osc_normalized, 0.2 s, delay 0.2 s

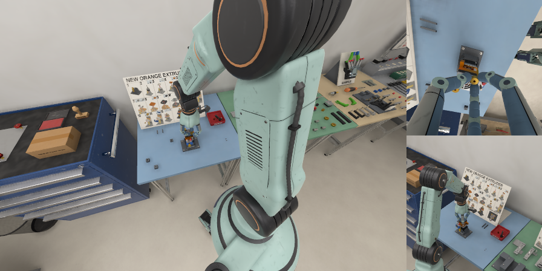R 375 -45 137, 1 0 -100, -78 63 -1, 14, tips 0 -15 147, 14 8 147, -13 8 147. Base. Camera 28 164 678, 45 -36 -82, -63 -77 0

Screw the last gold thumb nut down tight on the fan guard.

[0.000, 0.000, 0.000, 0.001, 0.000, -0.042, 1.00, 0.000, 0.026, -0.012, -0.026, -0.015, -0.020, 0.026, -0.014, -0.019, 0.000, 0.000, 0.000]
